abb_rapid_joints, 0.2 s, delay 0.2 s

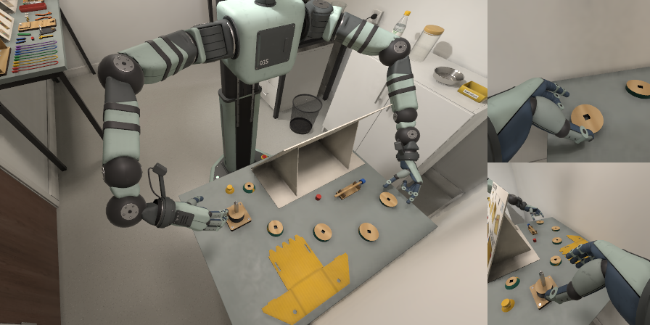R joints 114 65 35 64 19 -72 -68, 477 -396 181, -37 60 -71, 86 51 -1, 63, tips 13 1 105, 17 77 106, 3 77 105, -11 77 103. L joints 82 39 51 64 -9 -5 -22, 661 206 39, 15 -68 -72, -98 -21 -1, 48, tips 12 2 105, 12 -80 105, 5 -37 63, -9 -34 56. Torso joints 756. Base. Camera 741 -460 701, -53 31 -79, 48 88 2
T_ROB_R: MoveAbsJ [114.2,64.8,35.2,64.0,18.6,-72.0,-67.5], vmax, fine, tool0;
T_ROB_R: g_MoveTo 63.4;
T_ROB_R: Set_thumb [13.0,1.0,105.0];
T_ROB_R: Set_index [17.5,77.1,105.7];
T_ROB_R: Set_middle [3.5,77.1,105.4];
T_ROB_R: Set_ring [-11.1,77.3,102.5];
T_ROB_L: MoveAbsJ [82.4,38.6,51.3,64.4,-8.6,-4.9,-21.6], vmax, fine, tool0;
T_ROB_L: g_MoveTo 48.1;
T_ROB_L: Set_thumb [12.5,2.3,104.7];
T_ROB_L: Set_index [12.3,-80.1,105.4];
T_ROB_L: Set_middle [5.1,-36.8,62.6];
T_ROB_L: Set_ring [-8.8,-33.6,55.6];
Set_torso [755.7];
Set_base [0.0,0.0,0.0];

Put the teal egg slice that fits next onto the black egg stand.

T_ROB_R: MoveAbsJ [114.2,64.8,35.3,64.1,18.6,-71.9,-67.5], vmax, fine, tool0;
T_ROB_R: g_MoveTo 63.6;
T_ROB_R: Set_thumb [13.0,1.1,105.0];
T_ROB_R: Set_index [17.4,77.2,105.7];
T_ROB_R: Set_middle [3.6,77.9,105.5];
T_ROB_R: Set_ring [-11.0,77.5,102.5];
T_ROB_L: MoveAbsJ [80.8,37.6,51.3,63.9,-9.5,-3.8,-21.6], vmax, fine, tool0;
T_ROB_L: g_MoveTo 48.0;
T_ROB_L: Set_thumb [12.9,1.5,104.4];
T_ROB_L: Set_index [12.2,-80.1,105.3];
T_ROB_L: Set_middle [5.1,-36.8,62.7];
T_ROB_L: Set_ring [-8.8,-33.6,55.7];
Set_base [-0.1,-0.1,0.0];
